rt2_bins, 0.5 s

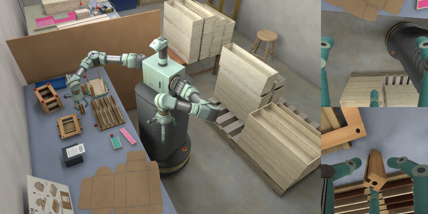R 538 -404 81, 0 0 -100, -92 -39 0, 52, tips 0 -34 147, 30 17 147, -30 17 147. L 382 354 320, 0 0 -100, 24 -97 0, 142, tips 0 82 147, 71 -41 147, -71 -41 147. Base. Camera 1040 986 1444, -50 -49 -72, -71 71 0

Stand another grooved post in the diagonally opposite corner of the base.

0 128 128 128 128 128 128 230 128 142 128 119 123 128 137 123 128 128 128 128 128 128 128 0 128 128 128 128 128 128 128 128 128 128 128 128
